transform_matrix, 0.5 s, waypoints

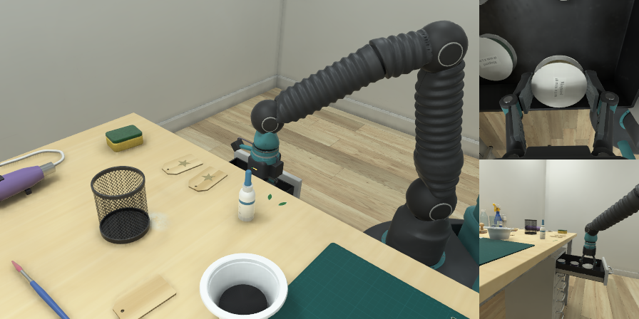R 514 0 53, 1 0 -100, -71 -70 0, 62. Camera 639 811 695, -7 -84 -54, -100 6 3
matrix: 0.704 -0.711 0.005 0.514 -0.711 -0.704 0.001 0.000 0.003 -0.005 -1.000 0.053; gripper: 0.062

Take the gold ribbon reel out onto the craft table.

matrix: 0.448 -0.891 0.072 0.505 -0.819 -0.377 0.432 0.014 -0.358 -0.253 -0.899 0.155; gripper: 0.048
